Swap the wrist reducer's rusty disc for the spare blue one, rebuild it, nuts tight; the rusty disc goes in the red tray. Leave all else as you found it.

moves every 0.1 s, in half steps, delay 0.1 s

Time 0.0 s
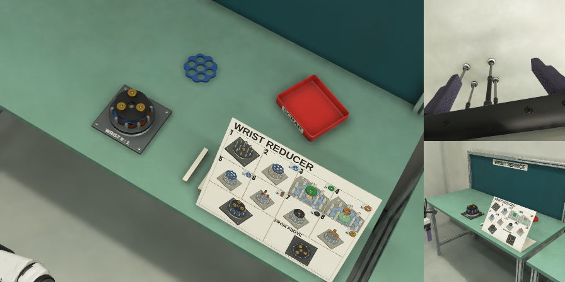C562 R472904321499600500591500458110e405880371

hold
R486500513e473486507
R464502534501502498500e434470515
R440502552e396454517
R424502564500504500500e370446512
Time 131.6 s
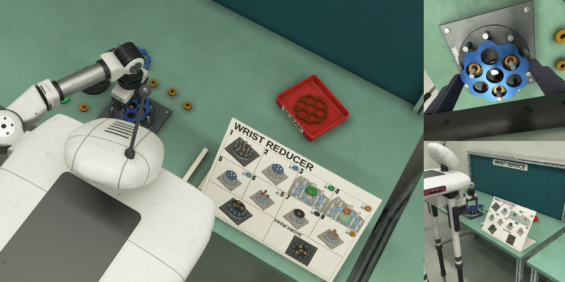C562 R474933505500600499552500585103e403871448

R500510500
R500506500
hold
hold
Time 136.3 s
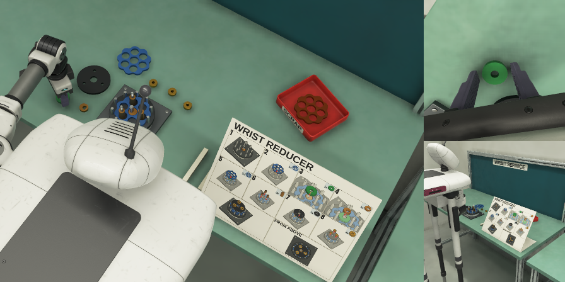C562 R422949521500600499453501588050e397879435

hold
R500502500
R500500500500500500460
R500500500500500500460
R500500500500500500460
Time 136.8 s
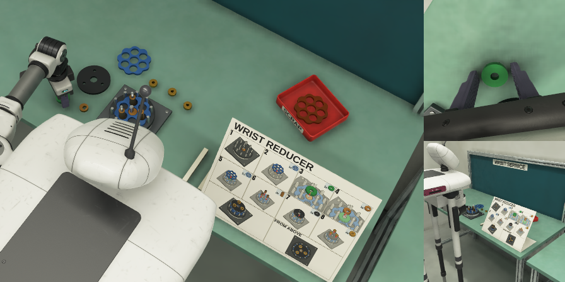C562 R422951521500600499453501588050e397880435

R500500500500500500460
R500500500500500500490
R500500500500500500490
R500500500500500500490
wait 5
R500472500
R501442498
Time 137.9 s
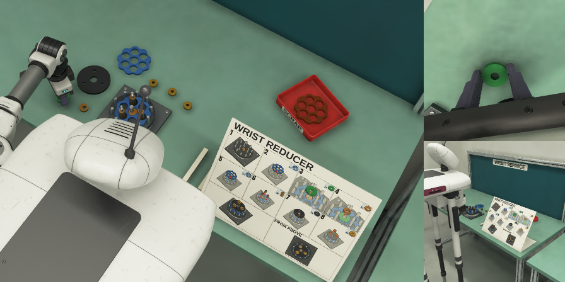C562 R422951521500600499453501588039e397880435

R509418496
R522406494
R545410486
R568426477
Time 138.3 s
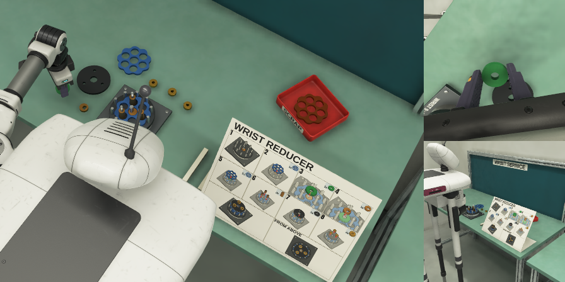C562 R424934521500600499453500588039e398871434

R588452472
R600476469
R604494468e503506519
R604502468e501518527
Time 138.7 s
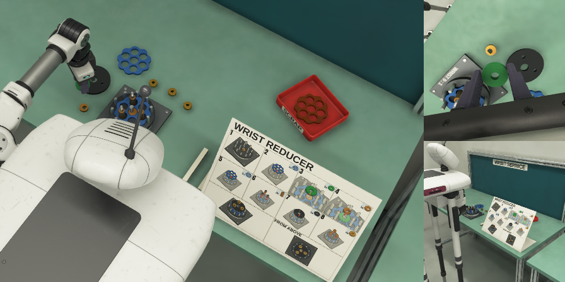C562 R442923515500600499452500588039e401863434

R604506468
R602506468
R587504472501500498500
R566504479
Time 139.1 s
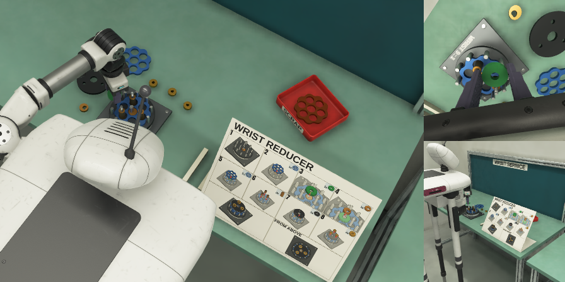C562 R464924508499600499452500588039e403864441

R536502489
hold
hold
hold
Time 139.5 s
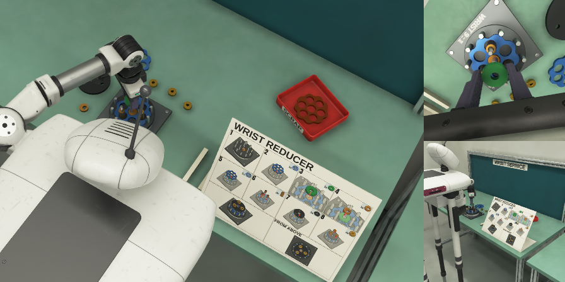C562 R473924505500600499452501588039e405862445

hold
R500512500
R500526500
R500532500
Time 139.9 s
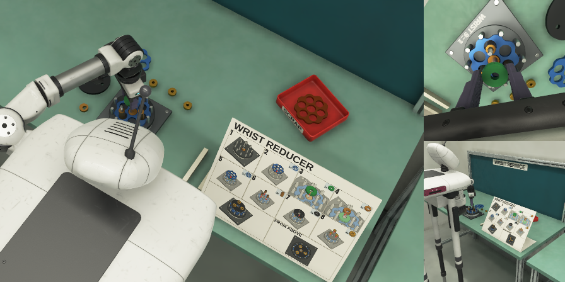C562 R473925505500600499452501588039e405863445

R500530500
R499524502
R500518500
R500514500
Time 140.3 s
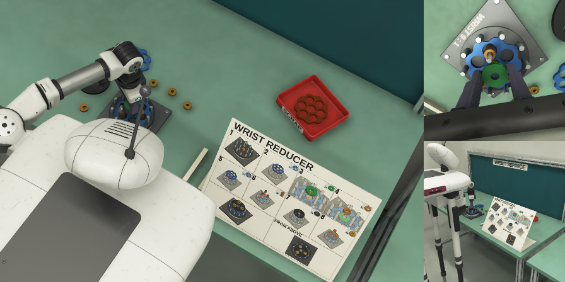C562 R473931505500600499452501588039e404866446

R500512500
hold
hold
hold
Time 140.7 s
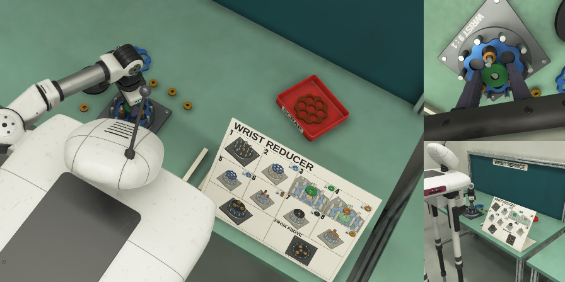C562 R473934505500600499452501588039e404867447

R500510500
R500520500
R500522500
R500516500
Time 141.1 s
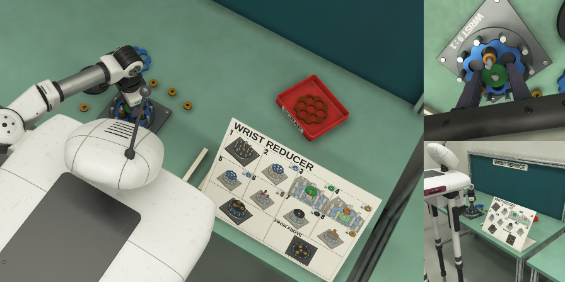C562 R473936505500600499452501588039e404868447

R500512500
R500508500
hold
hold
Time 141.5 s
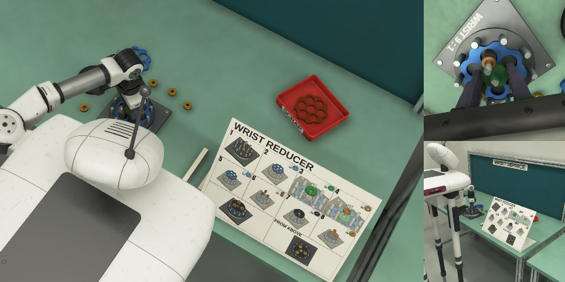C562 R473939505500600499452501588039e404869448

R500502500500500500510
R500500500500500500508
hold
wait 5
R500476500
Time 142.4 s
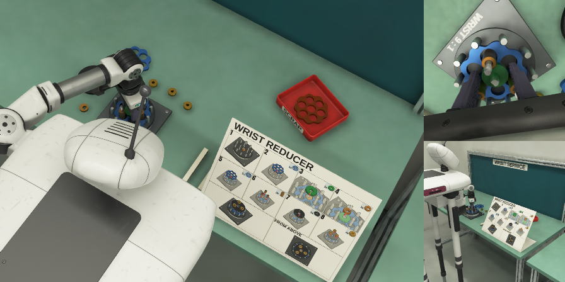C562 R473939505500600499452501588047e403869447

R500450500
R500436500
R496436501500500500490
R469444506
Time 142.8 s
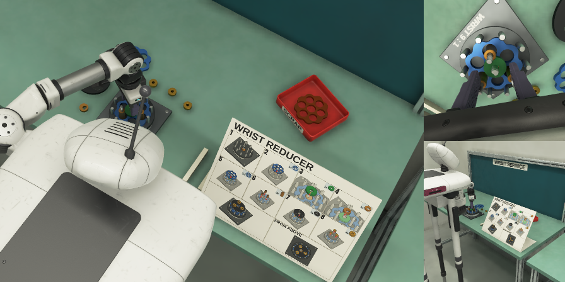C562 R473930505500600500452501588047e404865446

R439458512
R416480518
R405502522
R402524523
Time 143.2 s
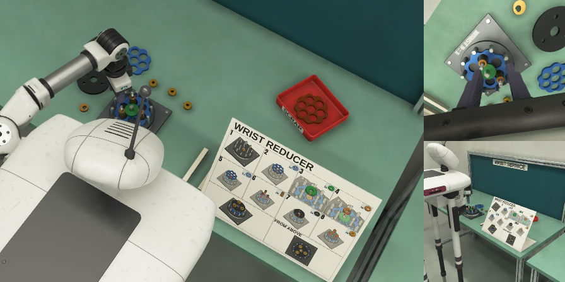C562 R462921507501600500452501588037e402864439

R407540520
R423560516499500502500
R442576513
R466574509
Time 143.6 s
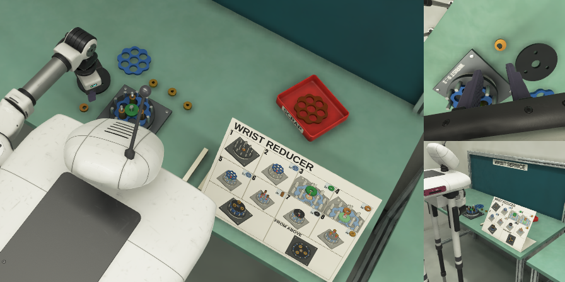C562 R442929512501600499453501588037e398871433

R486560505
R498534501
hold
hold
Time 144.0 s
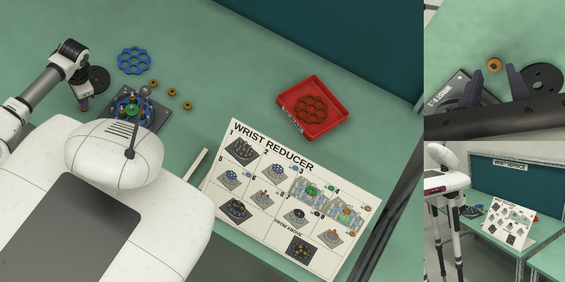C562 R438942513500600499453501588037e396877433

hold
R500520500
R501540498
R501540498
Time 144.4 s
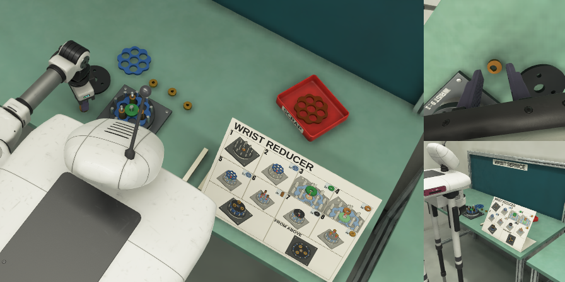C562 R438945513500600499452501588037e396878433

R500526500
R500516500
R500512500
hold
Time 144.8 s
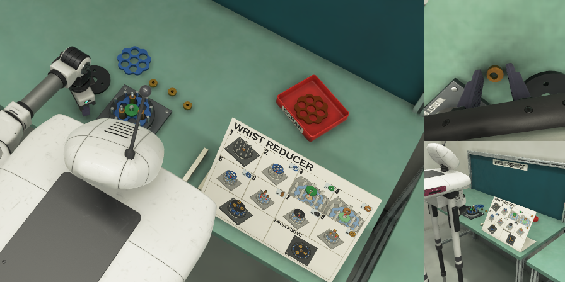C562 R438950513500600499453501588037e396881433

R500502500
R500500500500498500463
hold
R500500500500500500500
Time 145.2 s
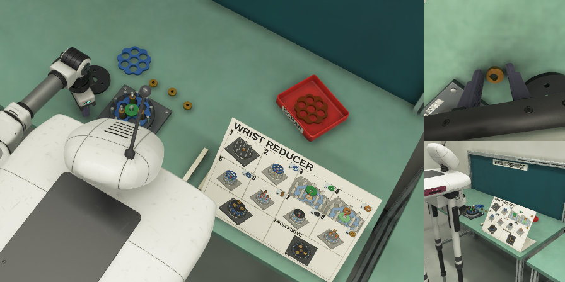C562 R438951513500600499452501588037e396881433

hold
hold
hold
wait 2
R500470500
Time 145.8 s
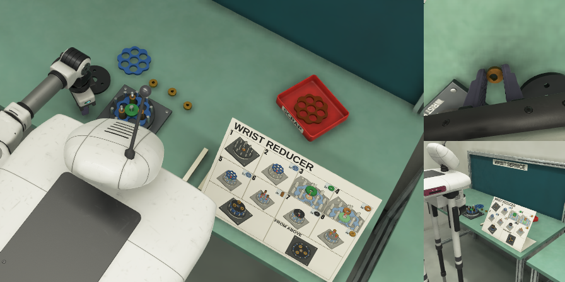C562 R438951513500600499452501588025e396881433

R504436501
R515408498
R531398492
R558410485
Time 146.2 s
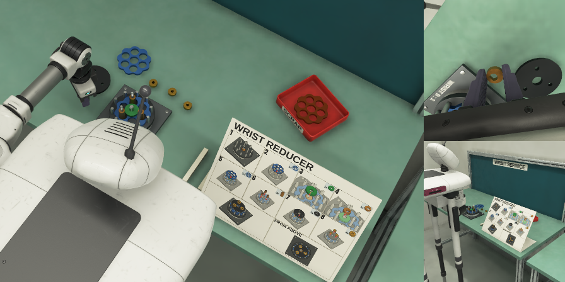C562 R440936513500600500452500588025e397875433

R586434482
R605464479
R610488476
R597500479
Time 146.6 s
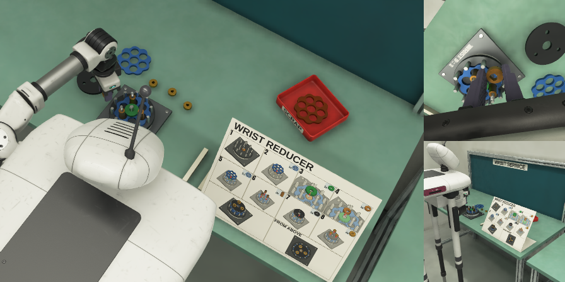C562 R459924508499600499452500588025e401866437

R577504484
R542504491
R513502497
hold
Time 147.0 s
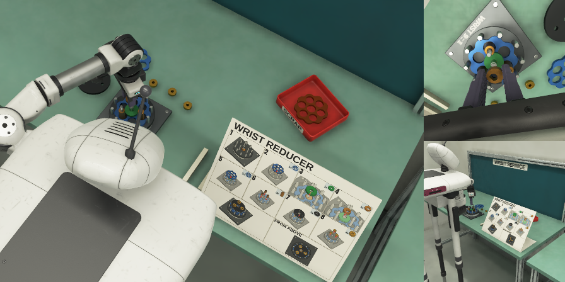C562 R473924505500600499452501588025e405863445

hold
hold
R500512500
R500526500
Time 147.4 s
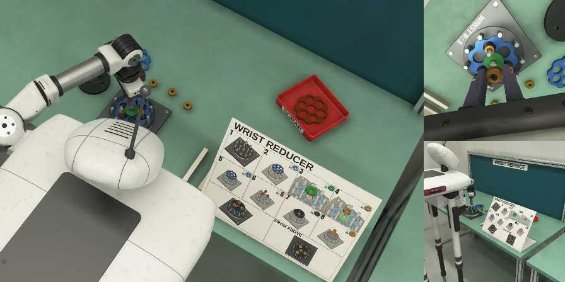C562 R473924505500600499452501588025e405863445

R500532500
R500530500
R500524500
R502518501
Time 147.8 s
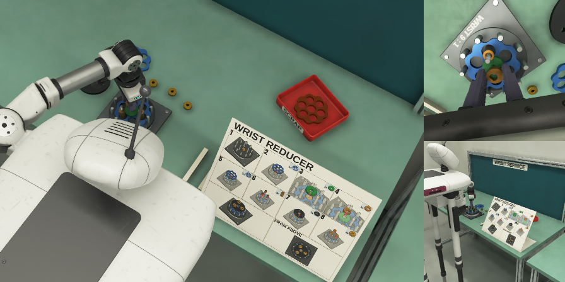C562 R472931505500600499452501588025e404865446

R500514500
R500512500
hold
hold
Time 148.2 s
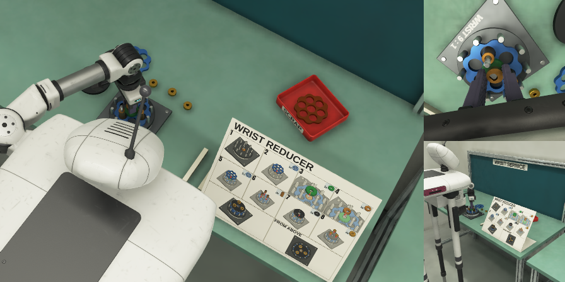C562 R473934505500600499452501588025e404867447

hold
R500508500
R500516500
R500516500
R500510500
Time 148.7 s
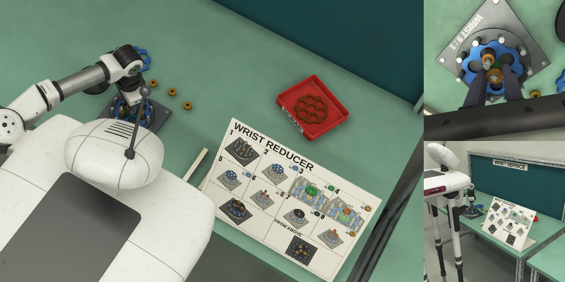C562 R473936505500600499452501588025e404868447

R500504500
hold
hold
R500502500500500500510
R500500500
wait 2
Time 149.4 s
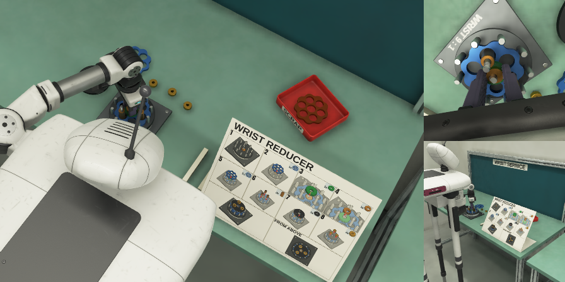C562 R473937505500600499452501588025e404868447

hold
hold
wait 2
R500476500
R500450500
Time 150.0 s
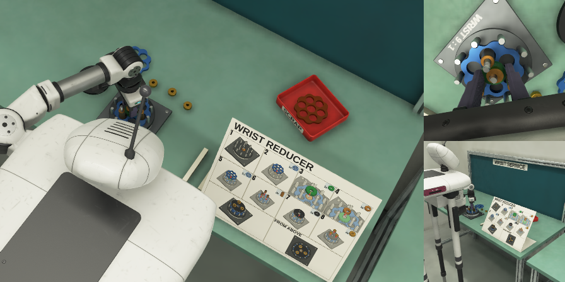C562 R473937505500600499452501588035e404868447

R499434502500506500500
R499432510500516500540
R502450544500528500540
R502474582500540500540
